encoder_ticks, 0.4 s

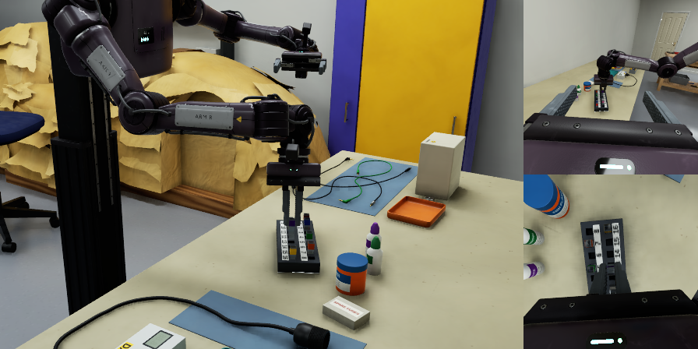R joints 41 9 -11 56 -67 -93 -42, 619 -236 79, 11 -27 -96, -93 -38 0, 12. L joints 11 73 -20 110 -26 46 -124, 482 171 332, 24 -97 -8, -97 -24 -1, 110. Torso joints 791. Camera 965 -1260 555, -36 87 -33, 92 38 2
2520,2146,1922,2689,1284,994,1574,12,2173,2881,1820,3297,1751,2575,640,110,791

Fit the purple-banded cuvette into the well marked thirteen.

2520,2153,1907,2685,1293,1010,1574,8,2173,2881,1821,3297,1751,2575,640,110,791
